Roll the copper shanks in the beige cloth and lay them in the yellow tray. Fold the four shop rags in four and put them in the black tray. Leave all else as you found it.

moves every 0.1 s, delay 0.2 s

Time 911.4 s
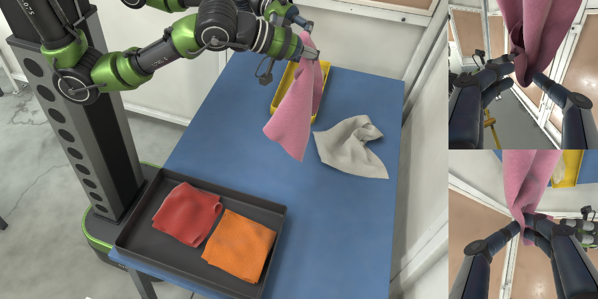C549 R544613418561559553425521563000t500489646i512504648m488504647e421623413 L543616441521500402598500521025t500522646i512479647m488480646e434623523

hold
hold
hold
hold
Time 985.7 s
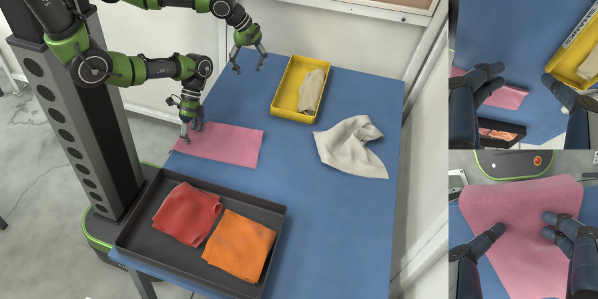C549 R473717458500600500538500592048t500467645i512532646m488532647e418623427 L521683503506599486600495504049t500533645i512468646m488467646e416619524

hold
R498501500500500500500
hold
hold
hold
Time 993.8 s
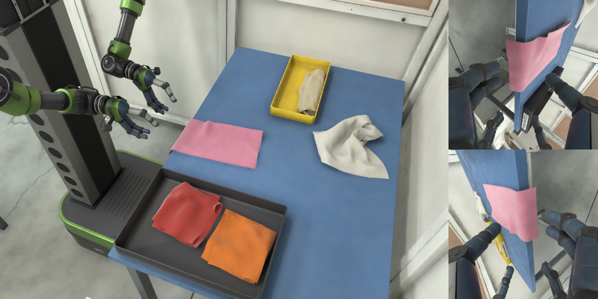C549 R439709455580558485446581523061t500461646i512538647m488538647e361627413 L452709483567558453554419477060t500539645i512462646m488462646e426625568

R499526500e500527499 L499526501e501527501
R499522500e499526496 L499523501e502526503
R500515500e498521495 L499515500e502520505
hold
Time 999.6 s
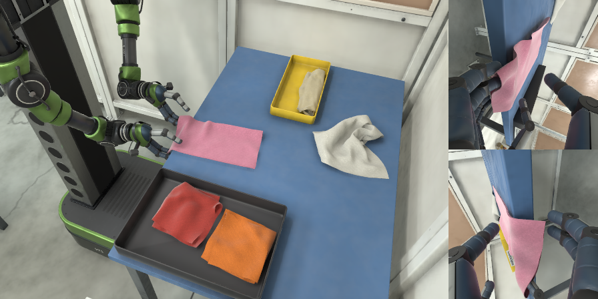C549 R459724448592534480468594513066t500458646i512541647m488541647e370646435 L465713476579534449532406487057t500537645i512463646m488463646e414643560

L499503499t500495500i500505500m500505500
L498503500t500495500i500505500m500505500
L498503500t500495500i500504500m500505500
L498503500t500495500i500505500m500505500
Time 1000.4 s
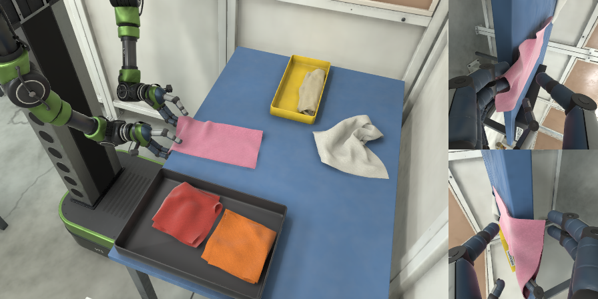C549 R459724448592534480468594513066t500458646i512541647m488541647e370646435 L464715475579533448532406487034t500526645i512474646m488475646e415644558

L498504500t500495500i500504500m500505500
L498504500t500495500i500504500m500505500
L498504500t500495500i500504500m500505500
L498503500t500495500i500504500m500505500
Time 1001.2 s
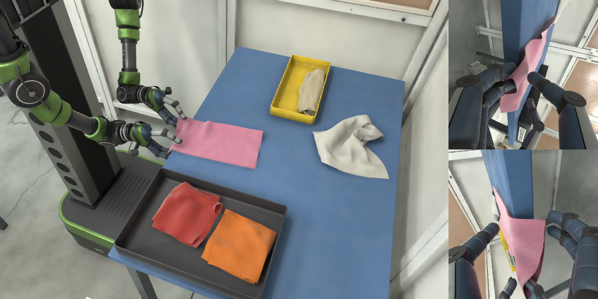C549 R459724448592534480468594513066t500458646i512541647m488541647e370646435 L463717475579533448532406487012t500514645i512483646m488486647e415644555

L499503501t500495500i500504500m500505500
L499503500t500495500i500504500m500505500
L498502500t500495500i500504500m500505500
Lt500495500i500505500m500506500
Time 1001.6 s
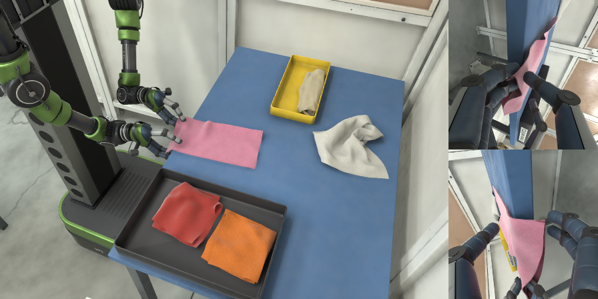C549 R459724448592534480468594513066t500458646i512541647m488541647e370646435 L463719476579533448532406487001t500508646i512488646m488492647e415644554

Li500505500m500507499
Lt500497499i500505500
L500500500i500506499m500504498
Lt500497498i500507499
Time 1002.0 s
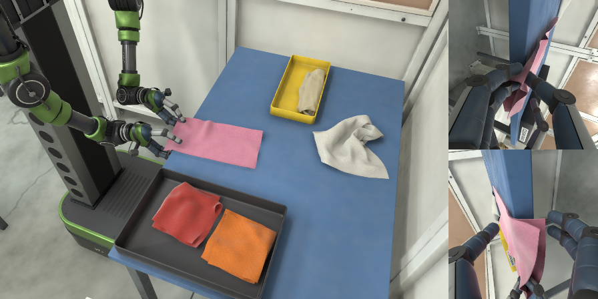C549 R459724448592534480468594513066t500458646i512541647m488541647e370646435 L462719476579533448532406487000t500506647i512492648m488494649e415644553

Li500507499
Lt500491496i500506497m500508497
Lt500483492i500511494m500514494
Lt500475486i500517490m500519490
Lt500474485i500519490m500521489
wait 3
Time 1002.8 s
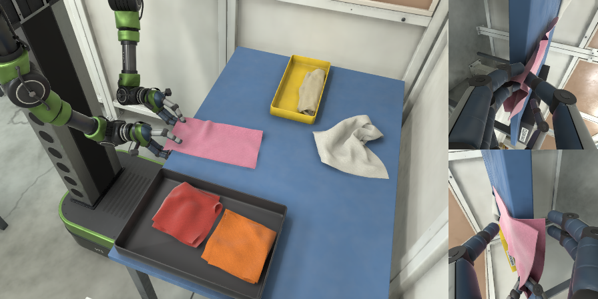C549 R459724448592534480468594513066t500458646i512541647m488541647e370646435 L463719476579534448532406487000t500506646i512493647m488495648e415644553

hold
L498499501500501499500
L496497502
L494495504
L492493505500500498500
L491492506
L490492505499500498500
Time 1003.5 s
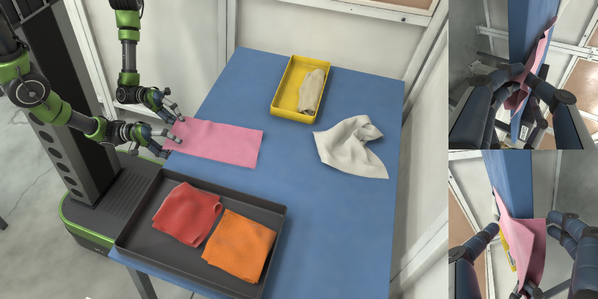C549 R459724448592534480468594513066t500458646i512541647m488541647e370646435 L462718476579533448531406487000t500506646i512493647m488495648e416644554

L492493505499500498500
L493494503
hold
hold
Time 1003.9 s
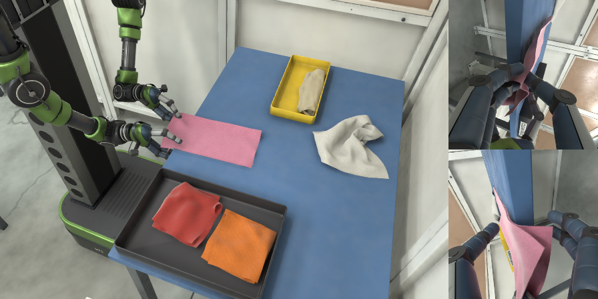C549 R459724448592534480468594513066t500458646i512541647m488541647e370646435 L459716478579531447529405488000t500506646i512493647m488495648e418644556

hold
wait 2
R500499502
R499497503500501500500
R499494504499502500500
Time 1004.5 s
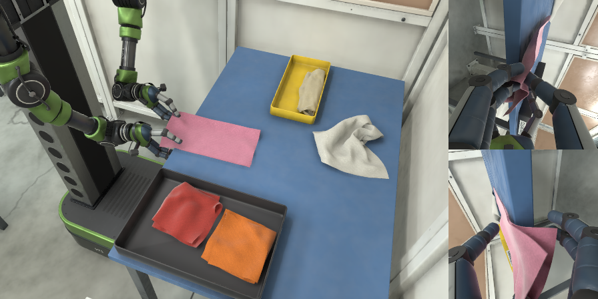C549 R459724448592534480468594513066t500458646i512541647m488541647e370646435 L458715478579530447528405488000t500506646i512493647m488495648e418644557

R499492505499503500500
R498491504
R497490504
R496489502
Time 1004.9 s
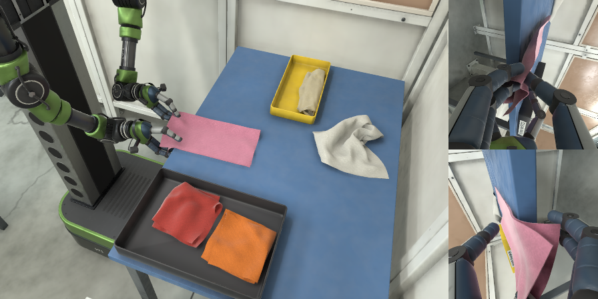C549 R459722450591534478468594513066t500458646i512541647m488541647e370646435 L458715478579530447528405488000t500506646i512493647m488495648e418644557

R497488502
R497488501
R497488501500500499500
R496488501
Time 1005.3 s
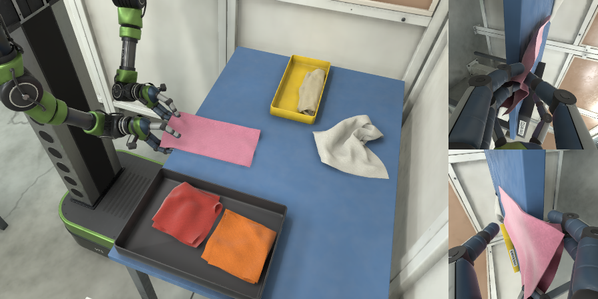C549 R458719450591534477468594513066t500458646i512541647m488541647e367645432 L458715478579530447528405488000t500505646i512493647m488495648e418644557

R495489502
R495489503
R494489503
R493490503
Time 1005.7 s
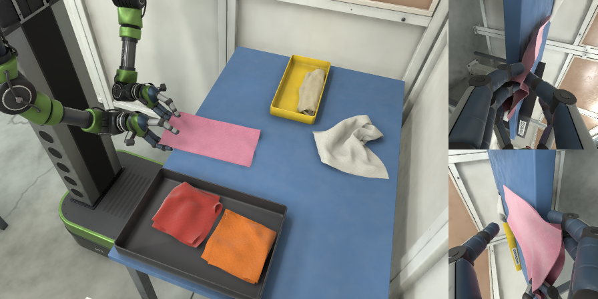C549 R457715451591533477469594513066t500458646i512541647m488541647e364645428 L458715478579530447528405488000t500505646i512493647m488495648e418644557

R493490503
R493492502
R495494502
R497496501
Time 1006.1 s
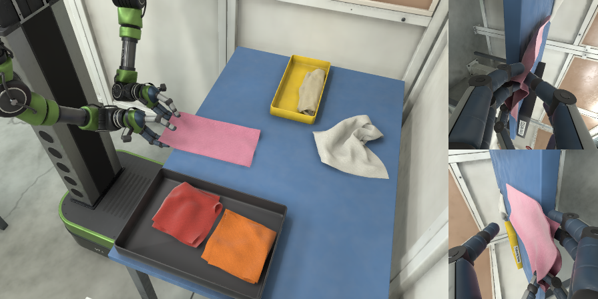C549 R455712452591534477469594513066t500458646i512541647m488541647e361644425 L458715478579530447528405488000t500505646i512493647m488495648e418644557

hold
R499499500
hold
hold
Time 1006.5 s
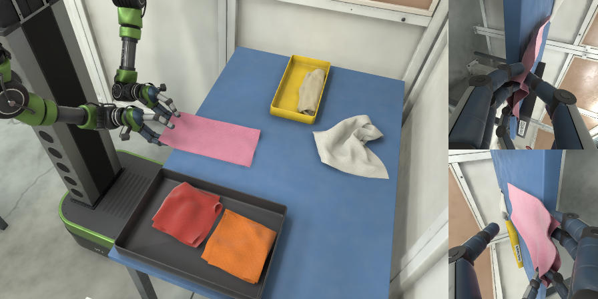C549 R454710452592533477469594513066t500458646i512541647m488541647e361644423 L458715478579530447528405488000t500505646i512493647m488495648e418644557

R499501501t500504500i500496500m500496500
R498502501499501500500t500505500i500495500m500495500
R498502501m500495500
R498502501499501499500t500505500i500495500m500495500
R498502502500501499500t500505500i500495500m500495500
R497503502t500505500i500495500m500495500
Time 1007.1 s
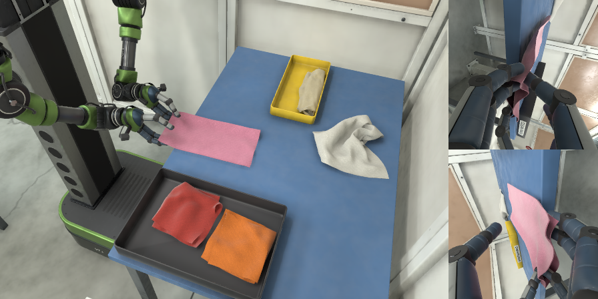C549 R453711452591533476469594513058t500462646i512537647m488537647e361644424 L458715478579530447528405488000t500505646i512493647m488495648e418644557

R497503501500501499500t500506500i500494500m500495500
R497503501499501500500t500506500i500494500m500495500
R498502501499501500500t500506500i500494500m500495500
R498502501499501500500t500506500i500494500m500495500
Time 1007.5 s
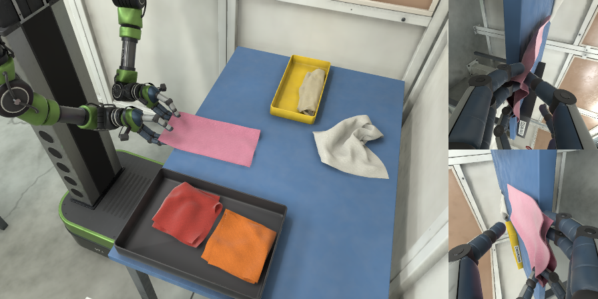C549 R453712453591532476470595513047t500468646i512531647m488532647e363644425 L458715478579530447528405488000t500505646i512493647m488495648e418644557

R498502501t500506500i500494500m500495500
R497503501499501499500t500506500i500494500m500495500
R497503501t500506500i500494500m500495500
R497503502t500506500i500494500m500495500
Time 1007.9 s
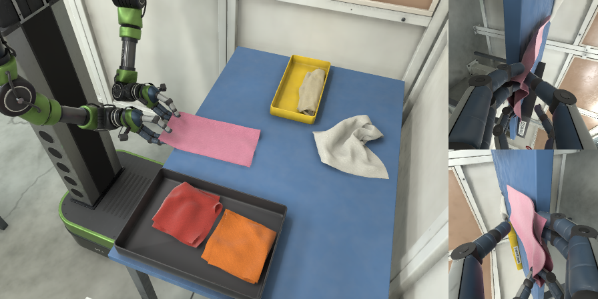C549 R452713453591532474470595512033t500475646i512524647m488526647e364645426 L458715478579530447528405488000t500505646i512493647m488495648e418644557

R498503502500501500500t500506500i500494500m500495500
R498503501t500506500i500494500m500495500
R498503500t500506500i500494500m500495500
R498504500t500506500i500494500m500495500
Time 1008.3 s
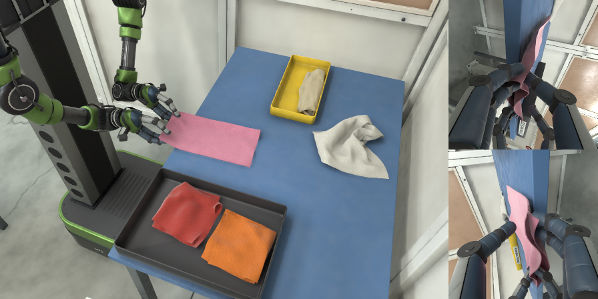C549 R451714453591531473471595512019t500483646i512517647m488520647e365645427 L458715478579530447528405488000t500505646i512493647m488495648e418644557

R498504500t500506500i500494500m500495500
R499504501t500506500i500494500m500494500
R499503501t500506500i500494500m500494500
R499503501t500506500i500493500m500494500
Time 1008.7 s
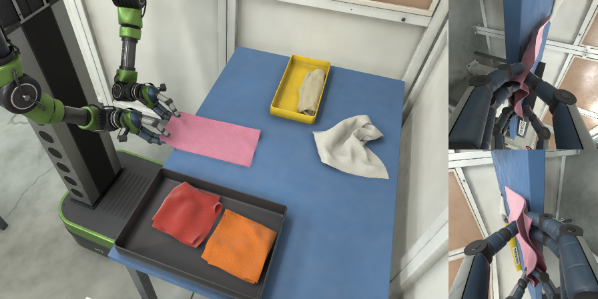C549 R451715453591531473471595512006t500490646i512510647m488515647e366645429 L458715478579530447528405488000t500505646i512493647m488495648e418644557

R498504501t500506499i500493499m500494499
R498504501t500503498i500492498m500493499
Rt500503498i500495498m500493499
Rm500493499
